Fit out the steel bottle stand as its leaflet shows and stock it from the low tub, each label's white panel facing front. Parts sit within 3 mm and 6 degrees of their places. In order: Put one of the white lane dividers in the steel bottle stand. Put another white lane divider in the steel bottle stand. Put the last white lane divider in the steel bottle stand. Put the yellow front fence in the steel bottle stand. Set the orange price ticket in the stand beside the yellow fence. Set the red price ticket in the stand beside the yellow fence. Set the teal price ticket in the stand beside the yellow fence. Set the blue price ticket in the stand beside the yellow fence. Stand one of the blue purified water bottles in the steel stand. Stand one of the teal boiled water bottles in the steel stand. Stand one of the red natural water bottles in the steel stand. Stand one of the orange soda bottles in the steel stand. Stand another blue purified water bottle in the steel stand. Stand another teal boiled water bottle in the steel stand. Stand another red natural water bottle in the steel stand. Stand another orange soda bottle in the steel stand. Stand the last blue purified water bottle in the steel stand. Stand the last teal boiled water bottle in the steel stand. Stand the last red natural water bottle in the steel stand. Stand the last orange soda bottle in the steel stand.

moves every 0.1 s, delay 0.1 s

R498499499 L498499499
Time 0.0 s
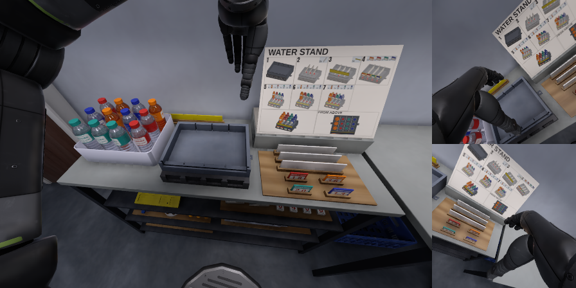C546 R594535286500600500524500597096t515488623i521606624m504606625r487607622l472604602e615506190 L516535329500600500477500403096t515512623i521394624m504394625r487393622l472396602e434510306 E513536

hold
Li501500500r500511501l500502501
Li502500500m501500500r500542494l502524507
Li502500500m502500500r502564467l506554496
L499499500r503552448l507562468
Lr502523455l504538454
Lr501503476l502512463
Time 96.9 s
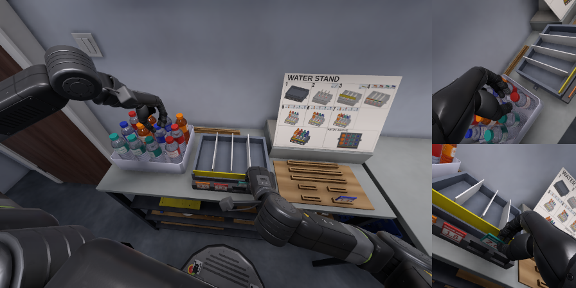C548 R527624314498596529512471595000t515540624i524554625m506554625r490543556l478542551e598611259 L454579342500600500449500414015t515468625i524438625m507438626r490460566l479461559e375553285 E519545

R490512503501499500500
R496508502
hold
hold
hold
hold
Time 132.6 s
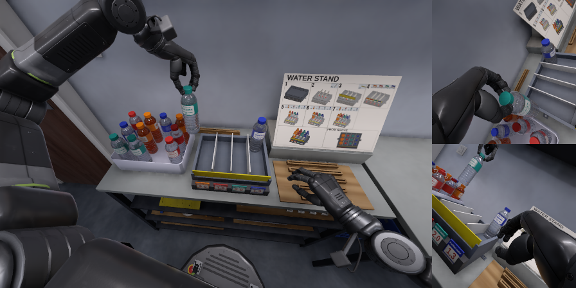C548 R562612308471571564472430565016t515531624i524562626m506562626r490540566l479539560e635571208 L484560362500600500436500423022t515472624i524435625m505435625r490457556l478458551e403541318 E519545

L554511505500495500500e541492523
L554510506501495500500e544492521
L553512505501494500500e546495519
L550513505501494500500e544497516
L543515504501495499500e538500512
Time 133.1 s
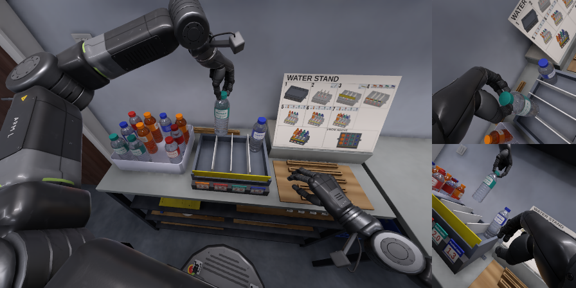C548 R562612308471571564472430565016t515531624i524562626m506562626r490540566l479539560e635570208 L511566365499600499444499417022t515472624i524435625m505435625r490457556l478458551e425537328 E519545

L534518504501496499500
L527522503500497500500
L518525503500498500500
L511527502
L504528501
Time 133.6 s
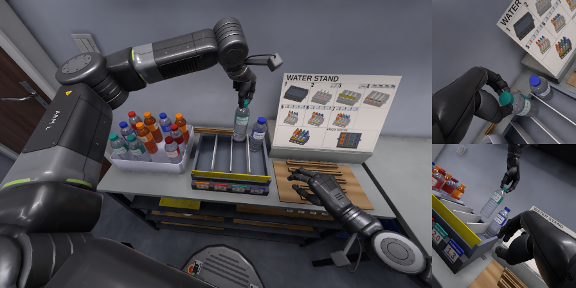C548 R562612308471571564472430565016t515531624i524562626m506562626r490540566l479539560e634571208 L526578367499600499449499414022t515472624i524435625m505435626r490457556l478458551e436542332 E519545

L500525500
L498521500
L498515500
L499510500e498503500
L499505500
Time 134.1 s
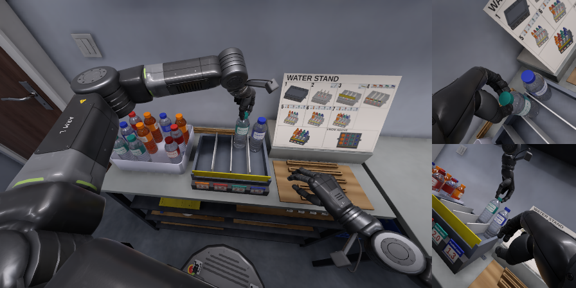C548 R562612308471571564472430565016t515531624i524562626m506562626r490540566l479539560e635570208 L527591368499600500448499414022t515472624i524435625m505435625r490457556l478458551e436547332 E519545

hold
hold
L499498499
Lt501471489
L499498499
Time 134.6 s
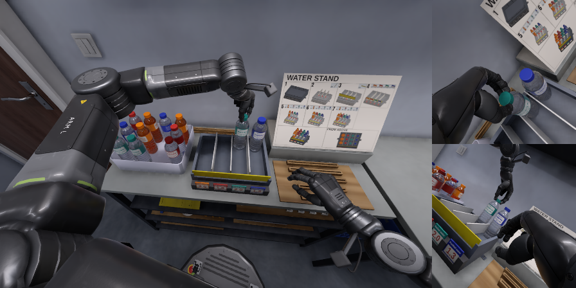C548 R562612308471571564472430565016t515531624i524562626m506562626r490540566l479539560e635570208 L527591368500600500448499414022t515472624i524435625m505435625r490457556l478458551e436547332 E519545

hold
hold
L497497498
hold
L497497498
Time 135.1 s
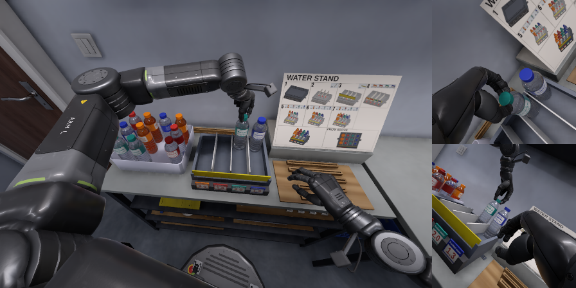C548 R562612308471571564472430565016t515531624i524562626m506562626r490540566l479539560e634570208 L527591368499600500448499414022t514472624i524436625m505435626r490457556l478458551e436547332 E519545

hold
hold
L500499500500501500500
L500500500500502500500
L501500500500503500500
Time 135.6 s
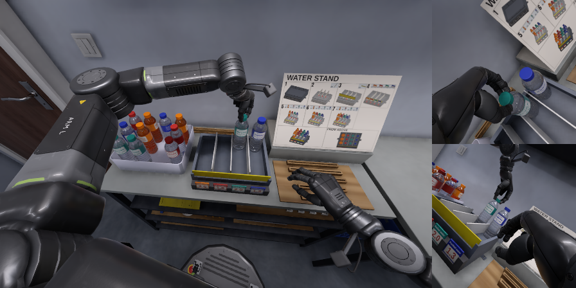C548 R562612308471571564472430565016t515531624i524562626m506562626r490540566l479539560e634570208 L527592368499600500447499415022t514472624i524436625m505435626r490457556l478458551e436547332 E519545

L501500500500503500500
L500500500
L499501499500501499500
L499501499
L499502499t502477492i498512496m500512495
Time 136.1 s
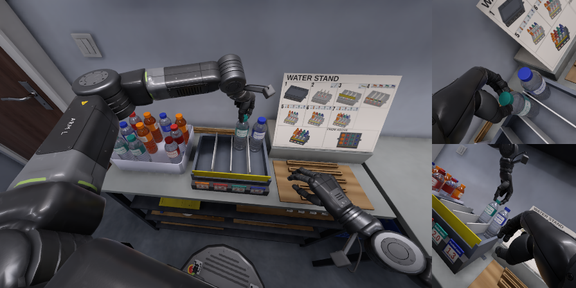C548 R562612308471571564472430565016t515531624i524562626m506562626r490540566l479539560e634570208 L527593368500600499445499417022t514472624i524436625m505435626r490457556l478458551e435548332 E519545

L498501498t500492498i499504499m500504499
L497499497t500501500i500499500m500499500
Lt500501500i500498500
Lt500501500i500498500m500498500
Lt500501500i500498500m500498500
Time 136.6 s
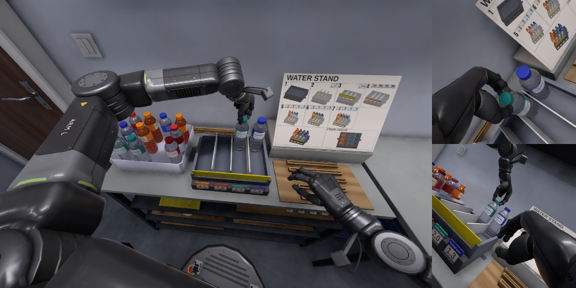C548 R562612308471571564472430565016t515531624i524562626m506562626r490540566l479539560e635571208 L527593367500600500445500417027t514475624i524433625m505433626r490457556l478458551e435549333 E519545

Lt500504500i500496500m500495500r500501501l500501501
Lt501503500m500497500r500501502
Lt501502500m501498500r500502506l500501504
Lr500501504l501501504
Ll501501506
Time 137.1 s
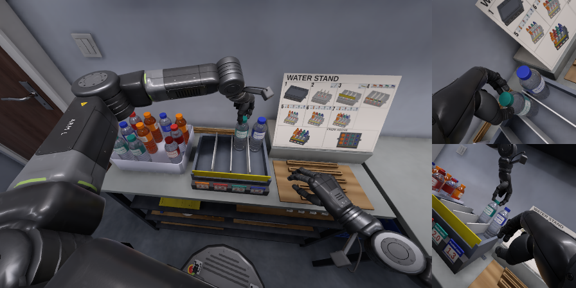C548 R562612308471571564472430565016t515531624i524562626m506562626r490540566l479539560e634571208 L527593367500600500445500417034t515478624i524430625m506429626r490459560l478460554e435549333 E519545

Lr500502503
Lr500502504l500501504
Lt500499500l500500502
Lr500500502
Lr500499501
L498494499r500499501
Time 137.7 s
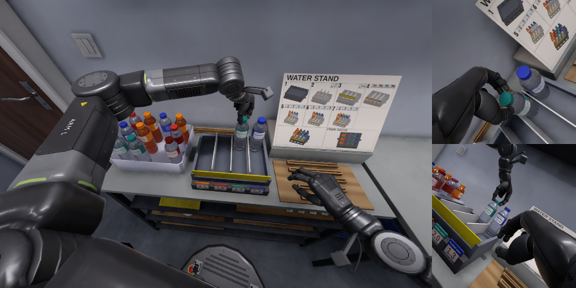C548 R562612308471571564472430565016t515531624i524562626m506562626r490540566l479539560e635571208 L527593367500600500445500417033t515477624i524430625m506429626r490461565l478461559e435549333 E519545

L498483499r500499501
L488478497t500501500i500499500
L473483494
L457494491e459496489
L448502489
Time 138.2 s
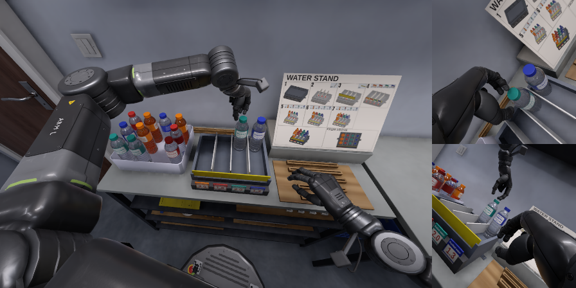C548 R562612308471571564472430565016t515531624i524562626m506562626r490540566l479539560e634571208 L515587365500600500445500417034t515478624i524429625m506429626r490460566l478461559e426546330 E519545

L444507488m500499499
L444510487
L446509488m500499500
L447508488500499501500
L446509488
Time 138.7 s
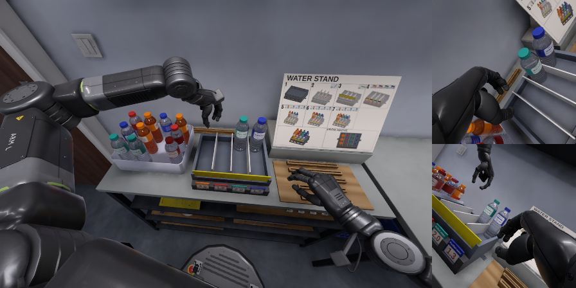C548 R562612309471571564472430565016t515531624i524562626m506562626r490540566l479539560e635571208 L488592359500600500446500416035t515478624i524429625m506428625r490460566l478461559e401550318 E519545

L447509488t500501500
L448508489i500499500
L452507490
L457507490
L462507491
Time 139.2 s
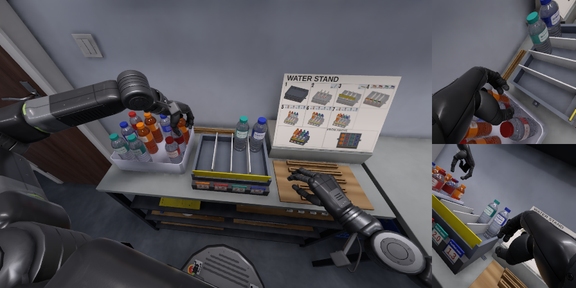C548 R562612309471571564472430565016t515531624i524562626m506562626r490540566l479539560e635571209 L466596355500600500446500416036t515479624i524428625m506428626r490460566l478461559e382554299 E519545

L468506493t500501500m500499500
L474504495
L483502497
L492501499
hold
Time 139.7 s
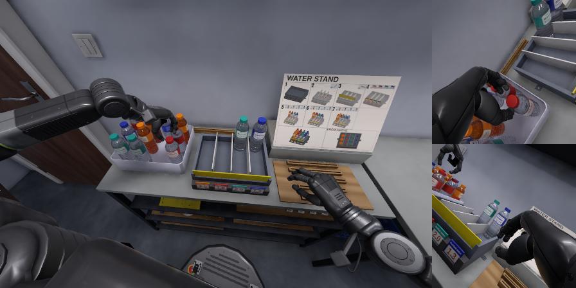C548 R563612309471571564471430565016t515531624i524562626m506562626r490540566l479539560e635571209 L454598352500600500446500416037t515479624i524428625m506427626r490460566l478461559e376555289 E519545

hold
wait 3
L502500501
hold
hold
hold
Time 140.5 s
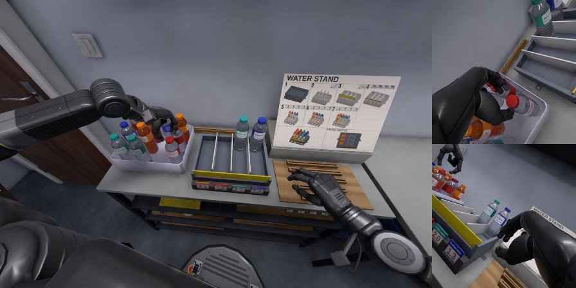C548 R562612309471571564472430565016t515531624i524562626m506562626r490540566l479539560e635571209 L455598353500600500446500416037t515479624i524428625m506427626r490460566l478461559e376555289 E519545

L500507500
L500515500
L500518499
L501514499
L501508499
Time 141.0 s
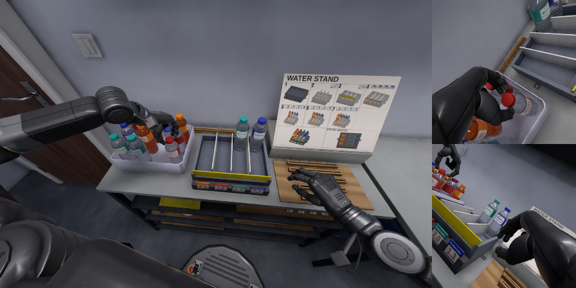C548 R562612309471571564472430565016t515531624i524562626m506562626r490540566l479539560e635571209 L455604352499600500446500416037t515479624i524428625m506427626r490460566l478461559e376556289 E519545

hold
L500500500
Lt500498500i500503500m500503500
Lt500492500i500509500m500509500
Lt500488500i500512500m500513500
Lt500489500i499506500m500508500
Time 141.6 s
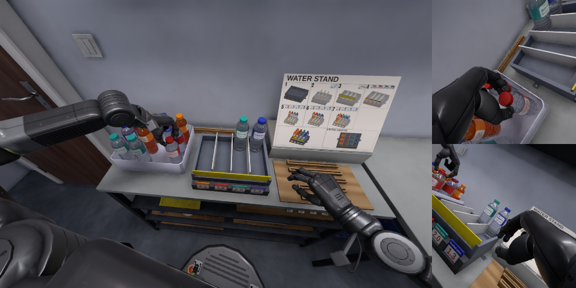C548 R562612309471571564472430565016t515531624i524562626m506562626r490540566l479539560e635571209 L455605352500600500446500416024t515474625i525435626m506434627r490460566l478461559e376556289 E519545

Lt501500500i499501500m500502499
Lt501488496i498505498m500506496r500500499l501500499
Lt503477492i498512496m499512494r500500497l501500497
Lt503469488i498515494m499515493
Lr500500497
L501495500t503470488i498516494m500516493r500500497l500500498
